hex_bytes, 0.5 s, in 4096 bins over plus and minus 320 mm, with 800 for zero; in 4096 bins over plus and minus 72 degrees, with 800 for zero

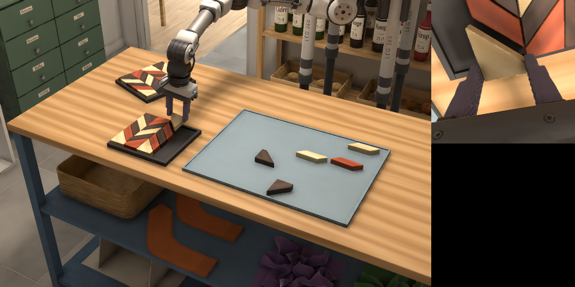R -139 948 1550, -9 99 5, -86 -10 50, 48. Base. Camera 1009, -1 56 83, 100 2 0

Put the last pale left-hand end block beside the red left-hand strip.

80A810832800800800A7C800800800
